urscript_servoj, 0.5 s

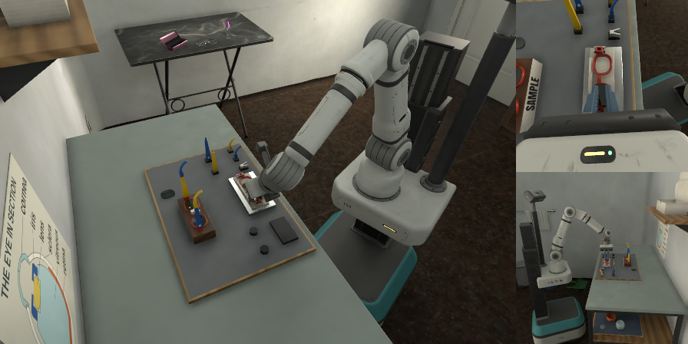R joints 10 17 114 -42 63 123, 467 -206 50, -19 -57 -80, -95 33 0, 12. Torso joints 319. Base. Camera 987 247 741, -57 -48 -67, -65 76 0
servoj([0.1781, 0.2991, 1.9818, -0.7262, 1.0994, 2.1444])
rq_move(227)
set_torso([0.319])
set_base([0.000, 0.000, 0.0000])

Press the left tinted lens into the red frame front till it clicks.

servoj([0.1801, 0.2831, 1.9716, -0.7062, 1.1195, 2.1152])
set_torso([0.318])
